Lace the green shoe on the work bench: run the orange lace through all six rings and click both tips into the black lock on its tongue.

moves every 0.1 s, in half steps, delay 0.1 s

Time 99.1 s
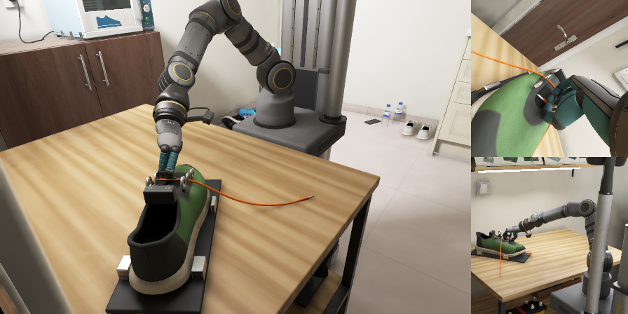C529 R467577366482592466514468406000t514533589i516546592m506537555e491514476

R496470496
R484464502502502498500t501502500i500498499m500500501
R468466505504504496500m500499502
R443476510507506491500t500501500i500499499m500499503
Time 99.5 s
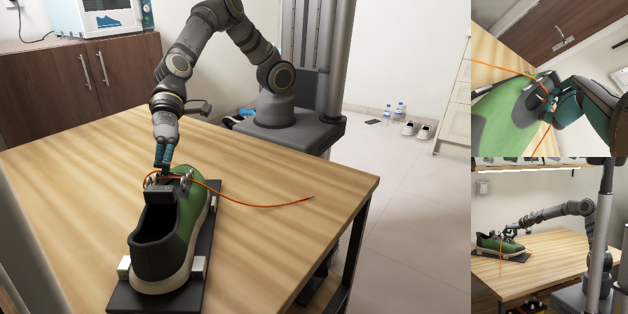C529 R465572365483593467513469406000t515532590i516546592m506537555e493513476

R423490516509508489500
R418508524511510487500m500500502
R421522532511512489500m500500502
R429536537513512489500t500500499m500500502
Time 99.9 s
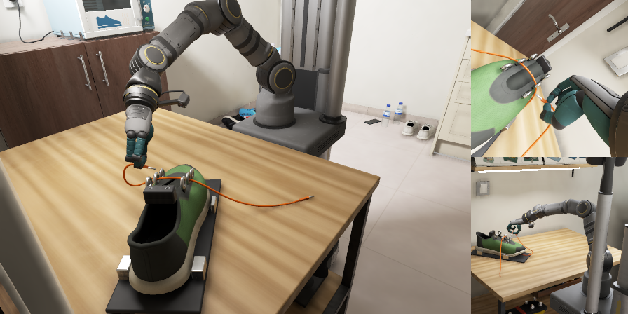C529 R453570369488595473506474404000t515532591i516547592m506537558e491515474

R438548541513512489500i500499500m500500502
R452562539513512489500
R463574536513512489500t500502499i500498499
R471582533513512489500
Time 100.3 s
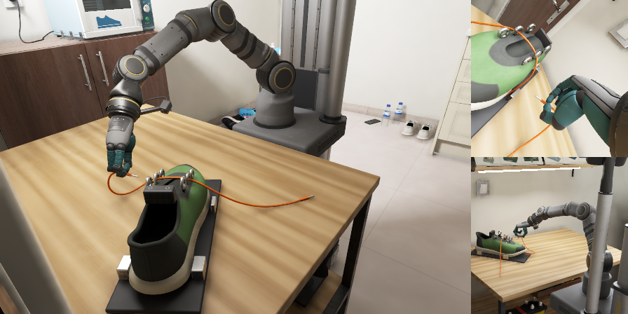C529 R442580376493598481497481402000t515532590i516546592m506536560e487519473

R475582531513512491500t500502500m500500499
R479576528511510493500
R484566522509508493500
R489548515t500501499
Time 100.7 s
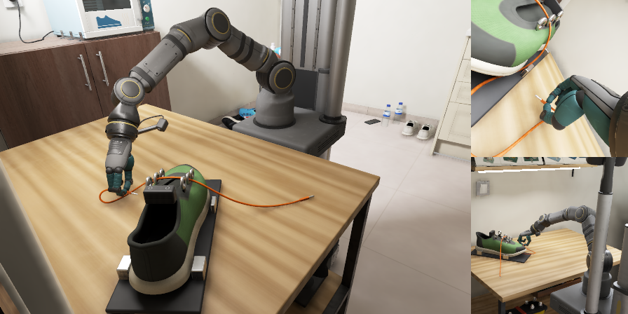C529 R438594381497599489490489401000t515532590i516546592m506537559e483523472

R495530507504502498500t500501500i500499500
Rt500501500
Rt500499500i500501500
Rt500498500
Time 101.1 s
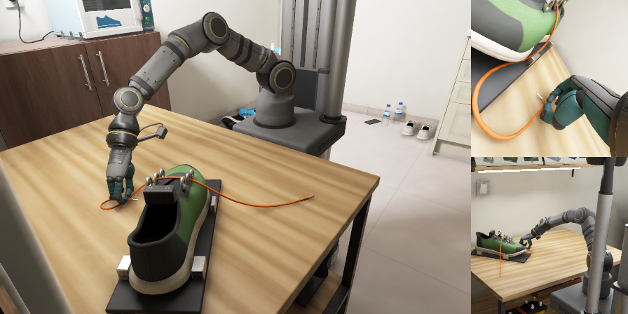C529 R437599383499600491488491401000t515532590i516547592m506537559e482526471

Rt500497501i500502500
Rt500496501i500503500
Rt500494501i499505500
Rt500493502i499505501
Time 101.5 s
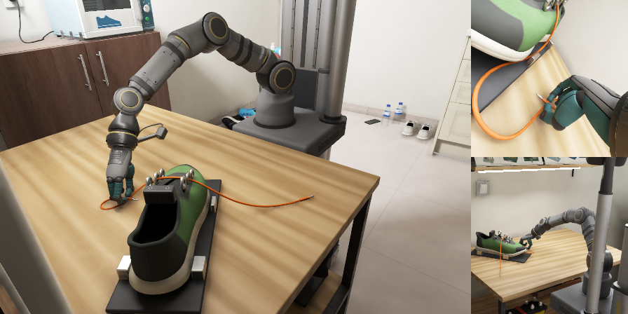C529 R437599383499600492488491401000t515531589i516549591m506537559e482526471

Ri499504501
Rt499493503i499504501m500500502
Rt500493503i500501500
Ri500499500m500500502
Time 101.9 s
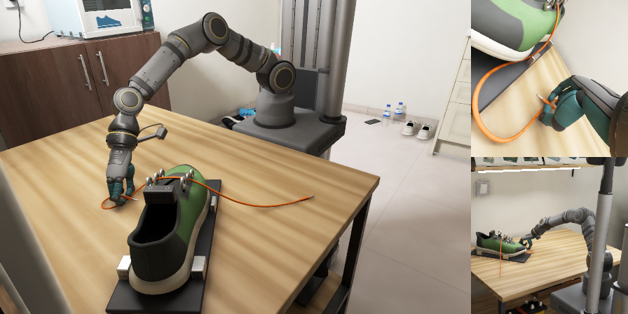C529 R437599383499600492488492401004t515528589i515554592m506536560e482526471

Rt499493504m500500502
hold
hold
hold
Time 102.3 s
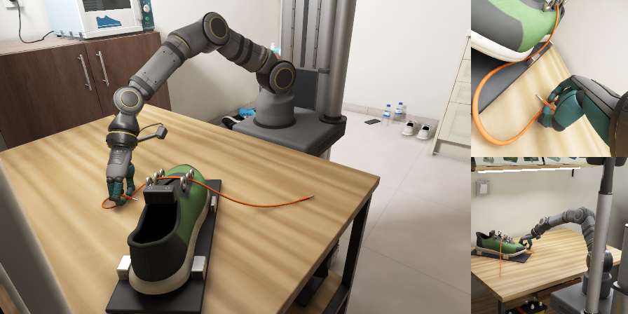C529 R437599382499600492488492401005t515527590i515553592m506536562e482526471

hold
hold
Rt499494504
hold
